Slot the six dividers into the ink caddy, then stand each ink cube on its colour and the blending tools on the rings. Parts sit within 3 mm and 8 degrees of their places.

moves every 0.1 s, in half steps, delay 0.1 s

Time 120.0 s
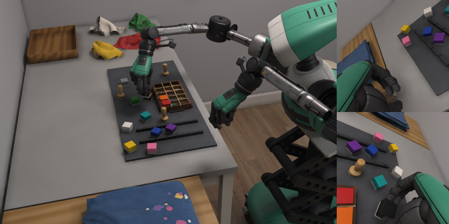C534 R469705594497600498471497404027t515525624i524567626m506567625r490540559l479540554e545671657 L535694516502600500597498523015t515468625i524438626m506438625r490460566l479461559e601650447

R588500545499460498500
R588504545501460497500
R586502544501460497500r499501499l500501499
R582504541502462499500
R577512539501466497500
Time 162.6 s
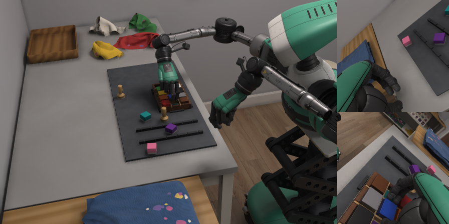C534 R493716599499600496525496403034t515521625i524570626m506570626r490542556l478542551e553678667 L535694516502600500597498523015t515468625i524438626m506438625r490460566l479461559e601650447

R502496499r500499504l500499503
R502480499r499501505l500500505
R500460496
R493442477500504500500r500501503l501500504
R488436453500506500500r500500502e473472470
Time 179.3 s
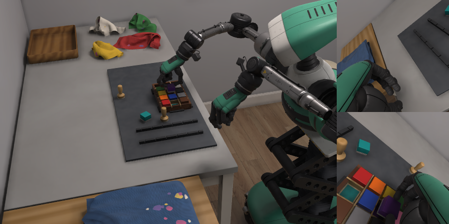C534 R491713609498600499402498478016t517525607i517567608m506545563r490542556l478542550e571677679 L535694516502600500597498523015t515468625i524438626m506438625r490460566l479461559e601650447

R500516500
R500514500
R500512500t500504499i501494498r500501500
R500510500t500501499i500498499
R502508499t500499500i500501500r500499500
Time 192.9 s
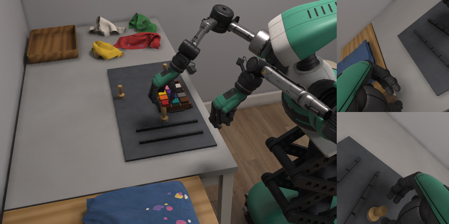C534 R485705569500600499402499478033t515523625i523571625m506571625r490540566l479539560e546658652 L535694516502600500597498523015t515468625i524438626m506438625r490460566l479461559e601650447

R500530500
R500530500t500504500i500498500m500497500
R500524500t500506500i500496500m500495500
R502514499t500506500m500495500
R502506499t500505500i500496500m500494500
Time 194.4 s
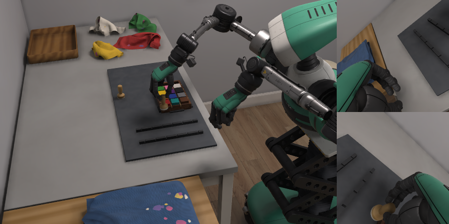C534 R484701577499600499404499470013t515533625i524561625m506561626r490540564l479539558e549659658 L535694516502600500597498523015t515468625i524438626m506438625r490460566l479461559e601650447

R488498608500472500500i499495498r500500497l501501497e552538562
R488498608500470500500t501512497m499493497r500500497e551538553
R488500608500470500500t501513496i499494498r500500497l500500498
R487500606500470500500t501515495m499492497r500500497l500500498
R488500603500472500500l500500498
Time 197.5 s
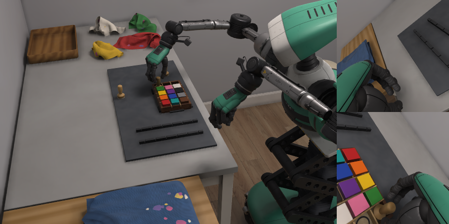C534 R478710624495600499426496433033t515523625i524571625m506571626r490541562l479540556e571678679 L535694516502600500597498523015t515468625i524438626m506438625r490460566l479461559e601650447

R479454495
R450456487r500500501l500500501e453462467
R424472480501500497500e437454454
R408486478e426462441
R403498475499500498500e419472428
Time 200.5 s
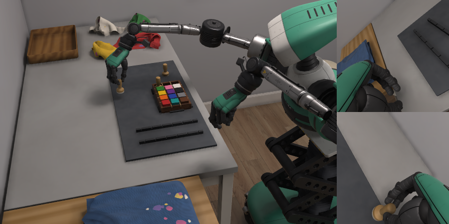C534 R438703614498600498427497432012t515533624i524559626m506560625r490540564l479539557e536669642 L535694516502600500597498523015t515468625i524438626m506438625r490460566l479461559e601650447

R569430518500480500500t501513496m500493497l501500498e541468561
R592460527499474498500r500500497l500500498e555488586
R603484529499468498500r500500497l500500498e563508591
R610498528499466498500e564522587
R610502528499466498500r500501497l500501498e564526576
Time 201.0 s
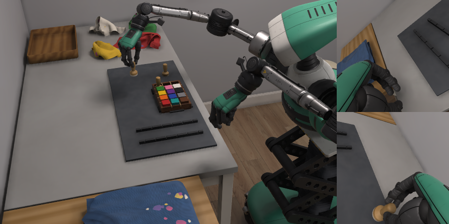C534 R457688619498600498440497420011t515533624i524559626m506560625r491540560l479540554e547663657 L535694516502600500597498523015t515468625i524438626m506438625r490460566l479461559e601650447

R610502528499466498500e564526565
R607510527499466498500e560530556
R587534520499472498500r499501499l500501499
R561558513499480498500
R533568507
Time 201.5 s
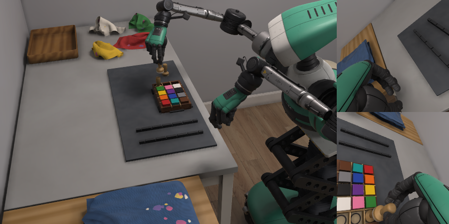C534 R483691626498600498466497406011t515533624i524559626m506560625r490541557l479541552e564671674 L535694516502600500597498523015t515468625i524438626m506438625r490460566l479461559e601650447

R511556502r500502499
R502530499
R502510499
hold
hold
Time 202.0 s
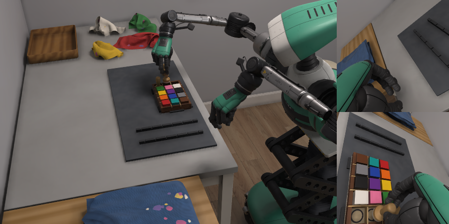C534 R488702627499600498470498405011t515533624i524559626m506560625r490543556l478542551e568676678 L535694516502600500597498523015t515468625i524438626m506438625r490460566l479461559e601650447

R500500500497500497500
R501502497494500496500
R501508497
R502514499
R502518499
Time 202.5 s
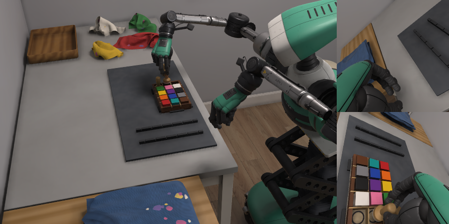C534 R488703626501600495470496405011t515533624i524559626m506560625r490543556l478542551e568676677 L535694516502600500597498523015t515468625i524438626m506438625r490460566l479461559e601650447

R500520500
R500522500
R500522500t500510497i499494498m500495498
R500516500t500503499i500498499m500498499
R500510500t500499500i500501500m500501500
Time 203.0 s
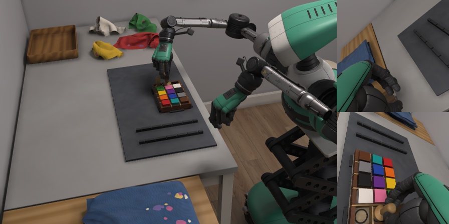C534 R488708626501600495469496405012t515533624i524559626m506560625r490543556l478542551e569678678 L535694516502600500597498523015t515468625i524438626m506438625r490460566l479461559e601650447

Rt500499500i500502500
Rt500499500i500502500m500502500
Rt500498500i500502500m500502500
Rt500494500i499507500m500506500r500499501l500499501
Rt500492500i500510500m500508500r500499502l500499504
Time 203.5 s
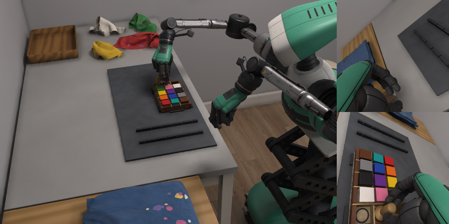C534 R488710626501600495470496405017t515530624i524562626m506563625r490543556l478542551e569678678 L535694516502600500597498523015t515468625i524438626m506438625r490460566l479461559e601650447

Rt500494500i500508500r500498506l500499503
Rr500499504l501499506
R502498499i500501500r500499507l501499504
R501482502r500499505l501499504
R501462508r500499503
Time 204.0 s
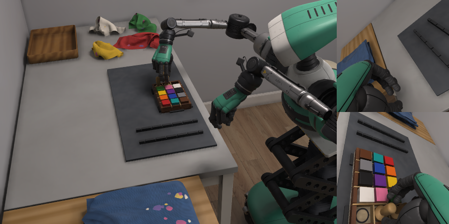C534 R488710626501600495470496405033t515523624i524571626m506571625r490541562l479540557e569678678 L535694516502600500597498523015t515468625i524438626m506438625r490460566l479461559e601650447

R500454532r500500501
R496458562r500500501
R495474588503500501500
R495490598
R494500601503500501500
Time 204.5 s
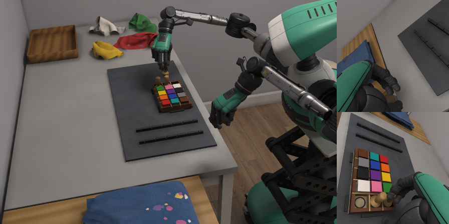C534 R487701638500600496470496405033t515523624i524571626m506571625r490540566l479539559e569677678 L535694516502600500597498523015t515468625i524438626m506438625r490460566l479461559e601650447

R494504595503500501500e497494499
R497514570e498496501
R498524539503498501500e501502502
R500524517e501506502
R500510504502500499500e501502502
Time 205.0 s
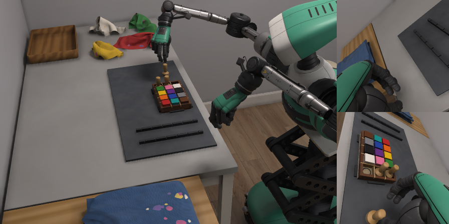C534 R486704659499600497470497405033t515523624i524571626m506571625r490540566l479539559e569677678 L535694516502600500597498523015t515468625i524438626m506438625r490460566l479461559e601649447

Re501500502
hold
hold
R499510498501500502500
R497522499
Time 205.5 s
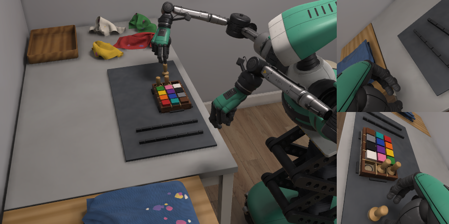C534 R486705659499600498470497405033t515523624i524571626m506571625r490540566l479539559e569677678 L535694516502600500597498523015t515468625i524438626m506438625r490460566l479461559e601649447

R499528498
R499526498t500503500i500496500m500497500
R500520500t500505500i500493500m500495500
R500514500t500505500m500495500
Rt500504500i500493500m500495500
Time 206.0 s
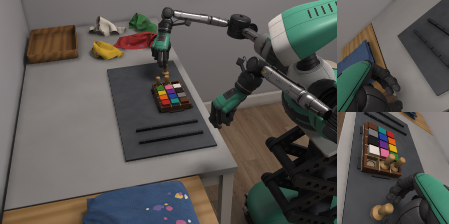C534 R485711659498600498470498405027t515525624i524568626m506568625r490540566l479539559e571679679 L535694516502600500597498523015t515468625i524438626m506438625r490460566l479461559e601649447

Rt500504500i500493500m500495500
Rt500504500i500493500m500495500
Rt500504500i500493499m500495500
R500496500t500499500i500498499m500495500
R502480499m500495500
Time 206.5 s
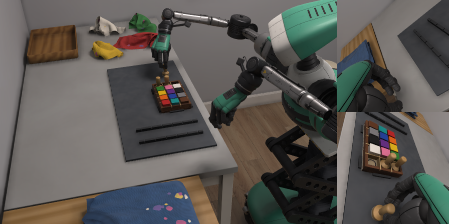C534 R485712659498600498470498405014t515530625i524559626m506560626r490540566l479539559e571679679 L535694516502600500597498523015t515468625i524438626m506438625r490460566l479461559e601649447

R503458492t501504499i499497499m500499499
R511444472t501510498i499495499m500499499r500500499l500500499
R520442447t501514497i499494499m500498498r500500497l500500497
R529462425t501512497m500496498l501500497
R534484410i498493498r500500497
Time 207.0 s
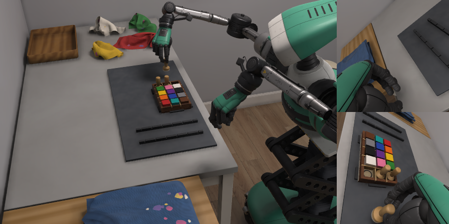C534 R487702653498600498470498405012t515531625i524558626m506559625r490540565l479539558e571678679 L535694516502600500597498523015t515468625i524438626m506438625r490460566l479461559e601649447

R535498407i498492497m500495498r500500497l501501498
R533500412t502512497l500500498
R524508435t502513496i498491496m500494497r500500497l500500498
R516514457t502514496i498492497r500500497l500500498
R507510480l500501498
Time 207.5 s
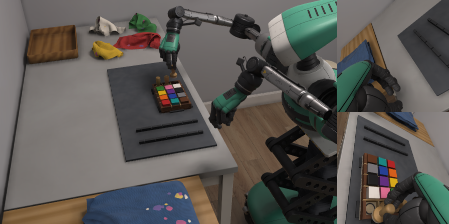C534 R496700631498600499470498405011t514531625i524557626m506558625r490540561l479539555e575679681 L535694516502600500597498523015t515468625i524438626m506438625r490460566l479461559e601649447

R502504495m500495498r500501498l500501498
hold
hold
R500500500492500497500i498491497r499501499l500501499
R500502500487500494500
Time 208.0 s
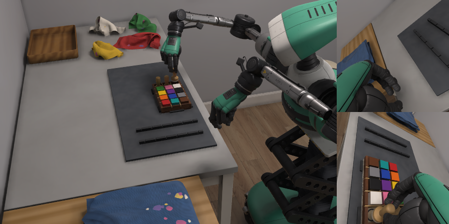C534 R497702629499600498470498405011t514531624i524557626m506558625r491541558l479540552e575680681 L535694516502600500597498523015t515468625i524438626m506438625r490460566l479461559e601649447

R500508500490500495500
R500514500r500501499
R500518500
R500520500
R500522500
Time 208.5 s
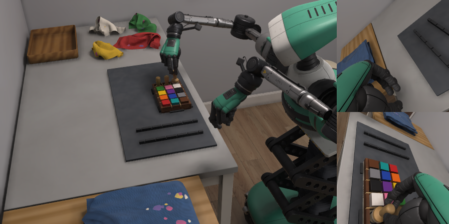C534 R496704628502600492470492405011t514531624i524557626m506558625r490542557l478541551e575680681 L535694516502600500597498523015t515468625i524438626m506438625r490460566l479461559e601649447

R502522499t502510497i498493497m500496498
R502516499t501504499i499498499m500499499
R500510500t500499500i500501500m500501500
Rt500499500i500501500
Rt500498500i500502500m500502500
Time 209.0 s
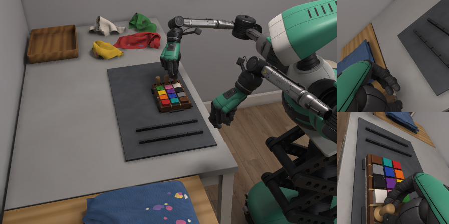C534 R496709628501600492470492405013t514530625i524558626m506559625r490542556l478541551e576681682 L535694516502600500597498523015t515468625i524438626m506438625r490460566l479461559e601649447

Rt500498500i500502500m500503500
Rt500495500i500507500m500507500r500499501l500499501
Rt501492500i500512500m500510500r500497503l500499504
Rt501495500i500509500r500499506l500499503
Rr500499505l501499506
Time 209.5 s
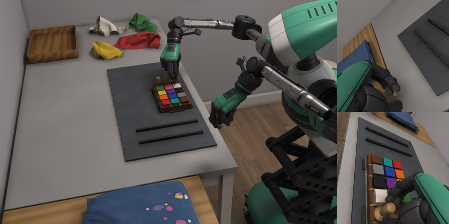C534 R496710628502600492470493405027t514524625i524566626m506567625r490541558l478540553e576681682 L535694516502600500597498523015t515468625i524438626m506438625r490460566l479461559e601649447

hold
R500494500t500501500r500500502l501499504
R500476500r500500502
R498456505r500500502l500500501
R488442524r500500502
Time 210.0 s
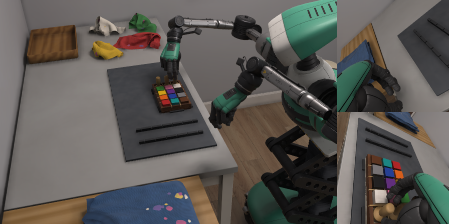C534 R496708628501600492470492405033t515523625i524571626m507571625r490540564l479539559e576681682 L535694516502600500597498523015t515468625i524438626m506438625r490460566l479461559e601649447

R475438546503500501500
R461448566505498502500
R454460580507498502500t500497500i499503500m500502500
R451466583505498502500
R453468578505498502500m500502500e454472470
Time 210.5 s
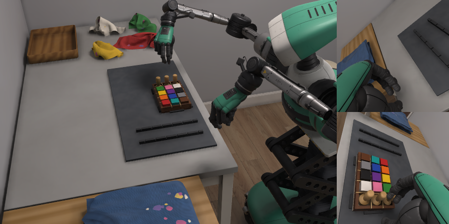C534 R489694642500600494471494405034t515523625i524571626m507571625r490540566l479539559e569677678 L535694516502600500597498523015t515468625i524438626m506438625r490460566l479461559e601649447

R461472566505500502500t500497500i500503500m500503500e457470467
R472478549505500502500m500503500e467474470
R485490527
hold
R501498502503500501500
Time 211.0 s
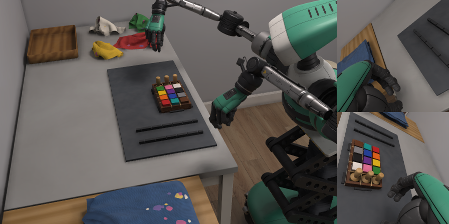C534 R480688657499600497472496404042t515518625i524576626m507576625r490540566l479539559e559671671 L535695516502600500597498523015t515468625i524438626m506438625r490460566l479461559e601649447

hold
hold
hold
hold
R500500500
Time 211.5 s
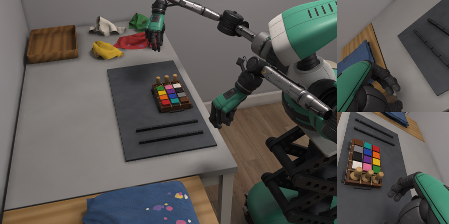C534 R480688657498600498472497404042t515518625i524576626m507576625r490540566l479539559e559671671 L535694516502600500597498523015t515468625i524438626m506438625r490460566l479461559e601649447

hold
hold
hold
hold
hold
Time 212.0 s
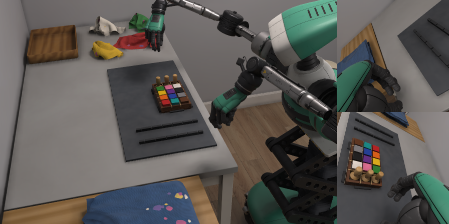C534 R480688657498600498472497404042t515518625i524576626m507576625r490540566l479539559e559671671 L535694516502600500597498523015t515468625i524438626m506438625r490460566l479461559e601649447

done
